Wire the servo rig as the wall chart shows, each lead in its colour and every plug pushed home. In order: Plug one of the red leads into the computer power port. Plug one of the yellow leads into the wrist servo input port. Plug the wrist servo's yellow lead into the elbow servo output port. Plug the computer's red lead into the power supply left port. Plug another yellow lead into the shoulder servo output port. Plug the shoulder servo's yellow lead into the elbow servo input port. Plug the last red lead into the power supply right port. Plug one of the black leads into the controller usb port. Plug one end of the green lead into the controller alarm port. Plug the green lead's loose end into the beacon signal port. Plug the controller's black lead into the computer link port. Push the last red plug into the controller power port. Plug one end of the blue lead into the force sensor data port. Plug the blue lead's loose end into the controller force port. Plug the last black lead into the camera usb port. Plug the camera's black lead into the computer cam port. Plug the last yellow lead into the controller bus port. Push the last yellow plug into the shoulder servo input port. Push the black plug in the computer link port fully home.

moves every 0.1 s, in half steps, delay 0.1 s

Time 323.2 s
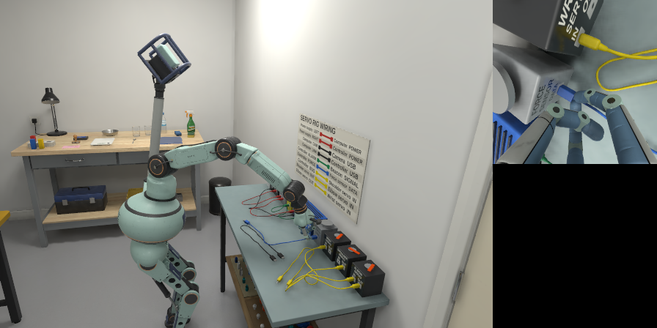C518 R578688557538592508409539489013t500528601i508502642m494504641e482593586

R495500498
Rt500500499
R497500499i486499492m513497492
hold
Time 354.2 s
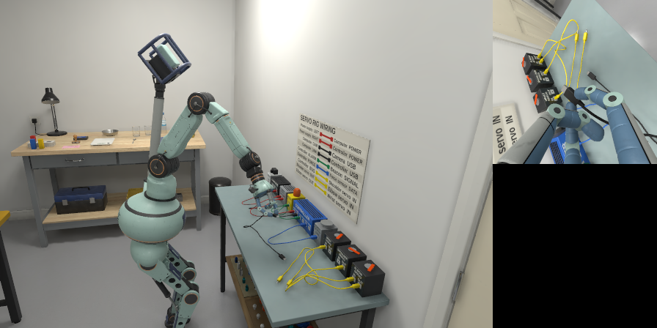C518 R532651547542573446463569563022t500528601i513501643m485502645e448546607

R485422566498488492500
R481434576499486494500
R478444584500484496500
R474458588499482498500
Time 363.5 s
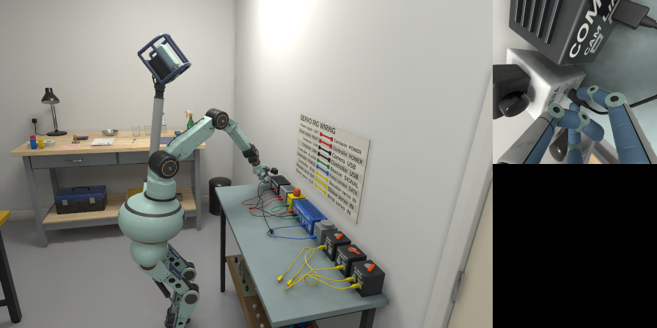C518 R537687725546586522415550485023t500528601i514504644m487507645e462575666

hold
hold
hold
hold
R504502500
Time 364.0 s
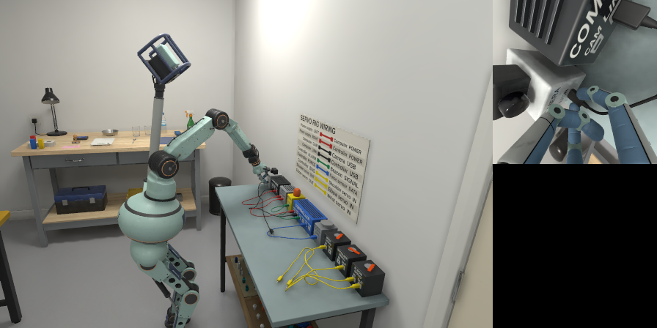C518 R538687725546586522415550485023t500528601i514504644m486507645e462576666

R500502500
R497502499
R497502499
R497502499
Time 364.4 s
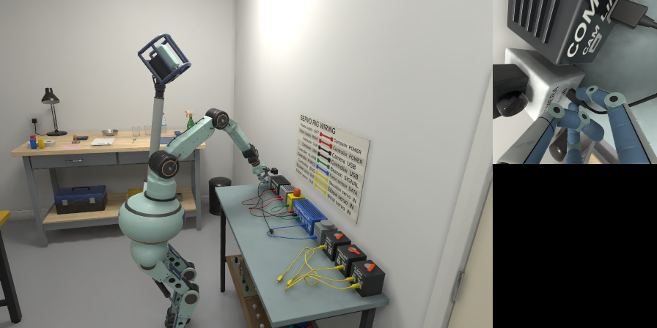C518 R537687725547586522415550485022t500528601i513503644m486505645e462575666

R496500500
R496500500
R497500499
hold
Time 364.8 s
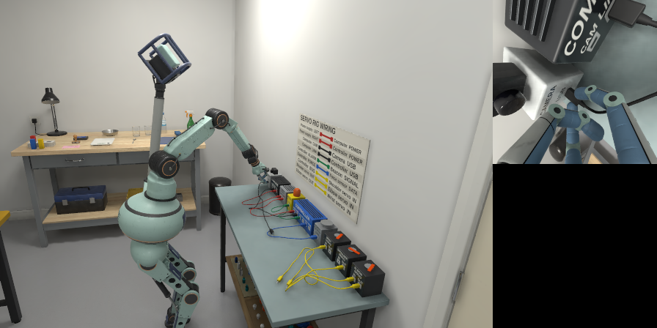C518 R536688725547586522415550485022t500528601i513501643m486503645e461575666

hold
Ri508505499m491505499
Rm492505499
Rt500500501i508505499m492505499
Ri508506501m495504501
Rt500500502i502505503m501503502
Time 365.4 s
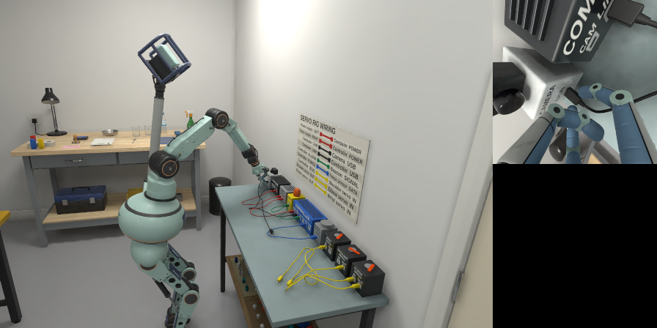C518 R536687725547586522415550485031t500528601i519505642m479507644e461575666

R500500500t500500501i498504504m503502502
Ri496502503m504501502
Rm503500501
hold
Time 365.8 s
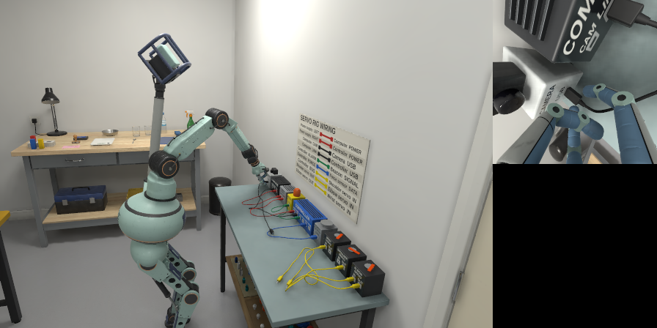C518 R536687725547586522415550485034t500529602i521510646m480510646e461575666

Ri499500500
hold
hold
R486480494
R471460488
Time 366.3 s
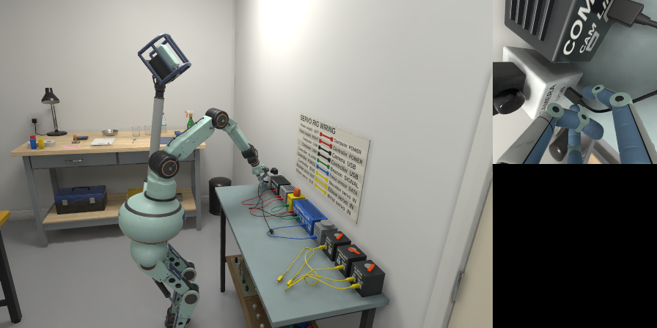C518 R536687725547586522415550485032t500528602i519510646m481510647e461575666

R459454486
R451460488498500501500
R451466489
R457474491
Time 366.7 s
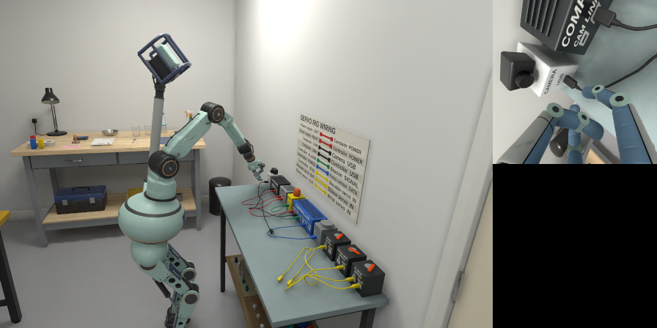C518 R528678722547586522415551485032t500529602i519510646m482510647e455565662

R467482493
R477488494
R487494498
hold
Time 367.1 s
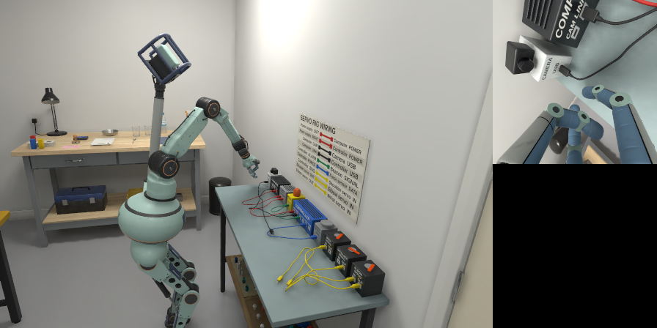C518 R520674720547586522415550485032t500528602i519510646m482510647e450559660

hold
hold
B500499500
B500495500
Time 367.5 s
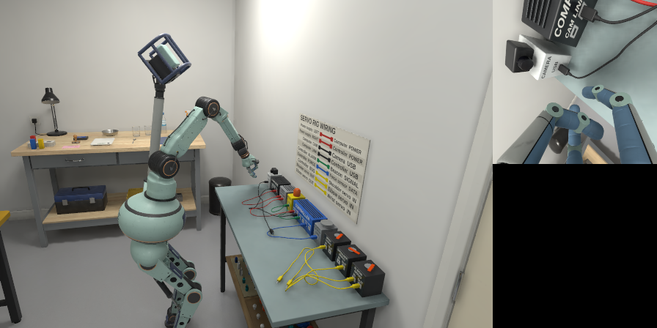C518 R520674720547586522415550484032t500529602i519510646m482510647e450559660

B500489500
B499483500
B499477500
B499473500
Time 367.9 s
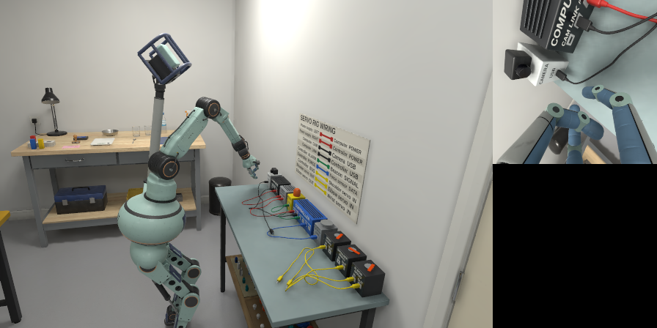C518 R521674715547586521415550484032t500529602i519510646m482510647e451559656

B499470500
B498467499
R499500498 B498466499
B499465500
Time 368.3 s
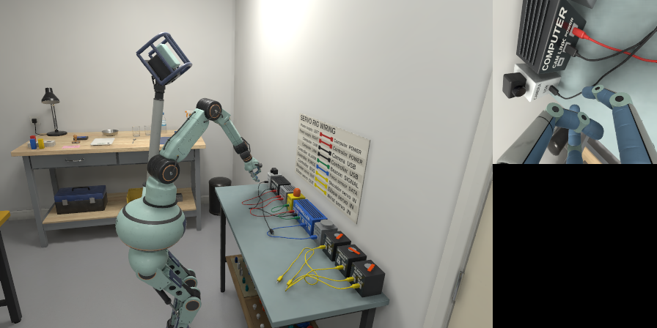C518 R524674701547586522415550485032t500529602i519510646m482510647e454559643

B499466500
B499467500
B499469500
B499472500
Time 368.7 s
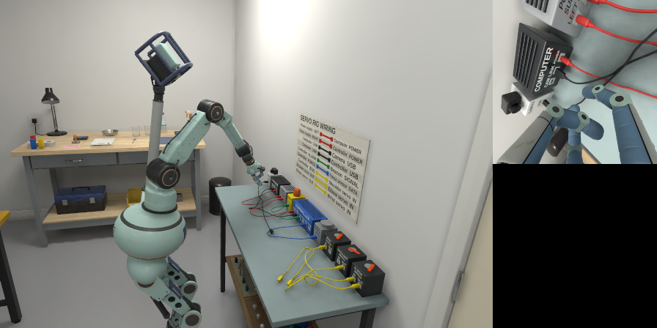C518 R527674687547586522415550485032t500529602i519510646m482510647e457559628

B499477499
B499481499
B499486500
B500492500
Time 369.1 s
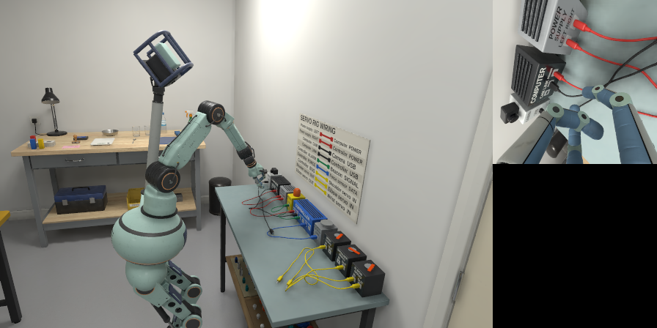C518 R530674677547586522415550485032t500528602i519510646m482510647e459559617

hold
hold
hold
hold
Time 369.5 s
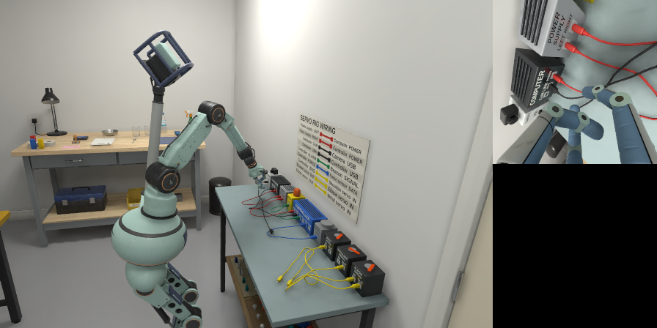C518 R530674676547586521415550485032t500529602i519510646m482510647e460559615

hold
hold
hold
R501502477499512503500
R504506453497524504500
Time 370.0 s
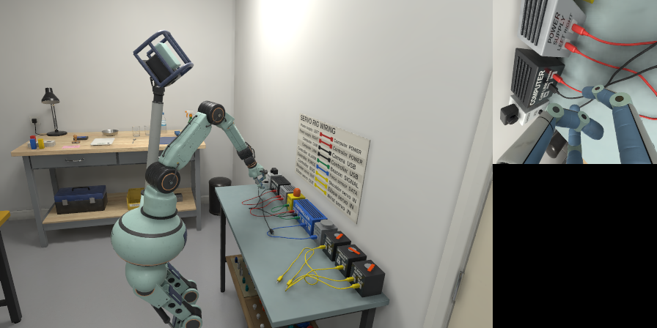C518 R530674676547586521415550485032t500529602i519510646m482510647e460559615

R505506436497530506500
R504506430497534506500
R507506427496536505500
R504506426495536503500
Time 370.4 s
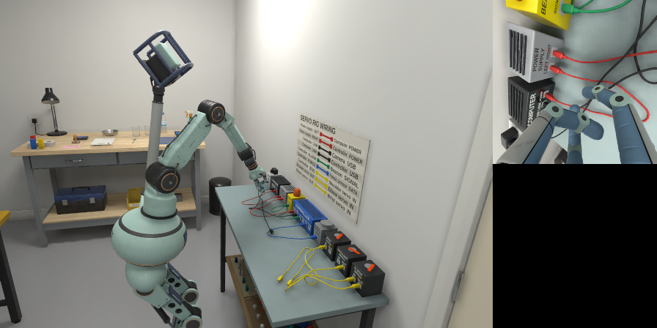C518 R531675662547588510412547503032t500529602i519510646m482510647e460557612

R506504425495536503500
R506502425495536503500
R508500424495536503500
R506500425496536500500
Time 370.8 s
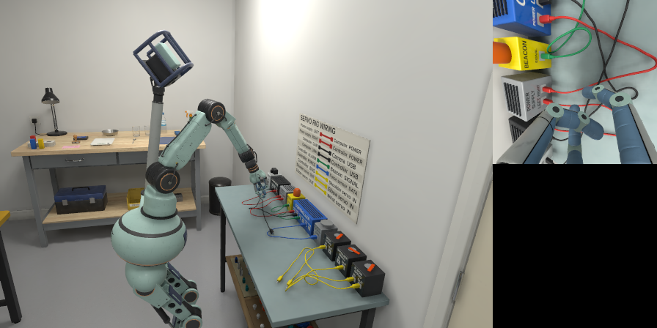C518 R532676645545589494414545526032t500529602i519510646m482510647e461556609

R506502425496536500500
R506502425495536498500
R506502425495536498500
R507504427495536498500
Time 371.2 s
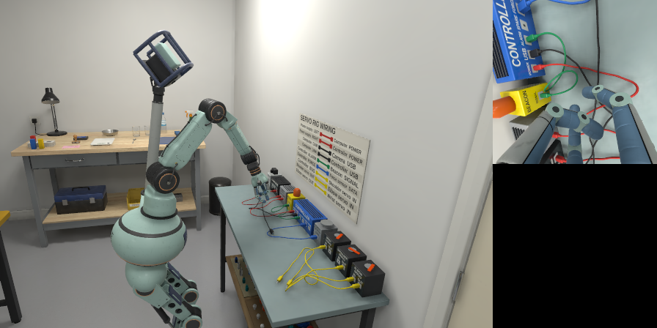C518 R533676628542589480424546546032t500528602i519510646m482510647e462555605

R508506428493536499500
R507510431492536497500
R506516434492536497500
R505522436492536497500
